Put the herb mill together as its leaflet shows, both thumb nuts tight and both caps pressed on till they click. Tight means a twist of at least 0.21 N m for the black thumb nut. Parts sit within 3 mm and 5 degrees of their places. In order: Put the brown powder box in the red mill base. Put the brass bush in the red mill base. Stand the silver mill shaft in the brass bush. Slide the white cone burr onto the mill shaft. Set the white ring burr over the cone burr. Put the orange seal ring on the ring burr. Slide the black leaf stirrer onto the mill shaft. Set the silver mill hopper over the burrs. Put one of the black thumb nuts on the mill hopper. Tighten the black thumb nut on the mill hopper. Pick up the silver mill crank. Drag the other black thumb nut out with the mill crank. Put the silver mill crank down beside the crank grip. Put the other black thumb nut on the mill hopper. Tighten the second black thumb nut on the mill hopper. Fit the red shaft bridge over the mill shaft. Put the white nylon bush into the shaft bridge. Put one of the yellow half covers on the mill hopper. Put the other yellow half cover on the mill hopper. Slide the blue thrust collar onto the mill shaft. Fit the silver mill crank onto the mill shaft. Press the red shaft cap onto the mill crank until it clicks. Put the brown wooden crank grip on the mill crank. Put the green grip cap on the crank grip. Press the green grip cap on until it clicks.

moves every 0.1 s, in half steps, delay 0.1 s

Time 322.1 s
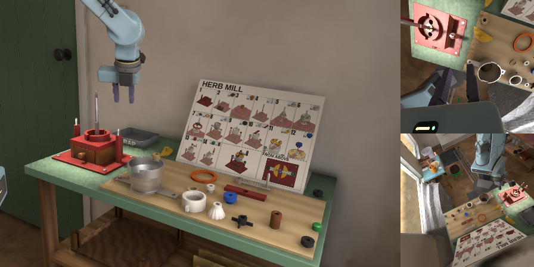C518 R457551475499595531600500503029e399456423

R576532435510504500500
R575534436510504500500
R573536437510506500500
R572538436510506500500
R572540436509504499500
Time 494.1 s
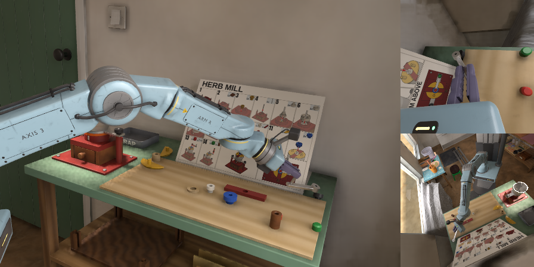C518 R572584446586552498489516402007e461532409

R501494502
R502492503
R504490505499500498500
R509492509493498497500
R513494511487494499500
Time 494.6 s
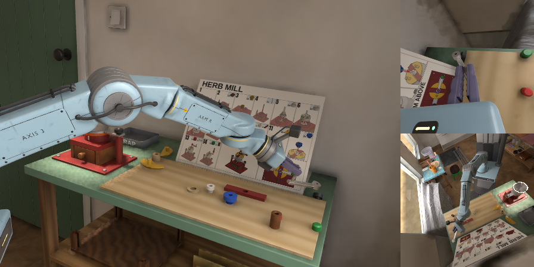C518 R573583447586551498489515402007e461532409

R517496513484492499500
R518496514483492497500
R518500519482492498500
R518502519482492498500
R515508514486494498500
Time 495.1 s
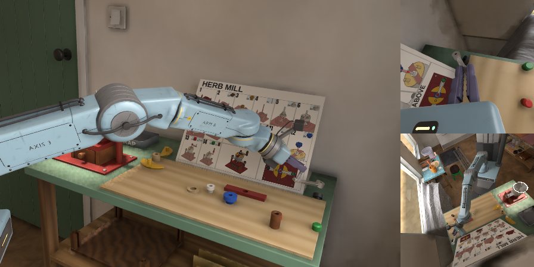C518 R578582451587550496496499400007e463541412

R510514510492494499500
R506518505494496499500
R503516500
R500510500
hold
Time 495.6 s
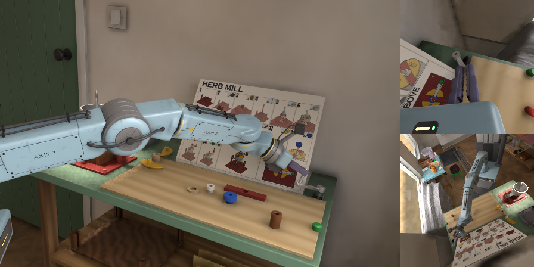C518 R580586452587549496500492400007e464550415

hold
R500502500503502500500
R502504499506502501500
R502506499
R502506499
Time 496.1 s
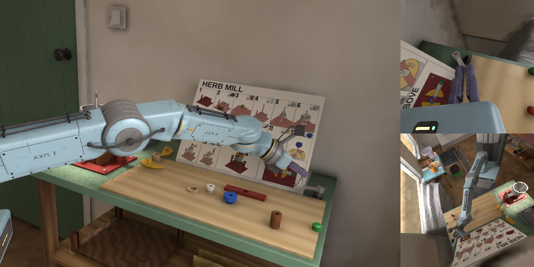C518 R580586452587549496499494400007e465550415

R500506500
R499504498
R497502500
R497502500
R496502498
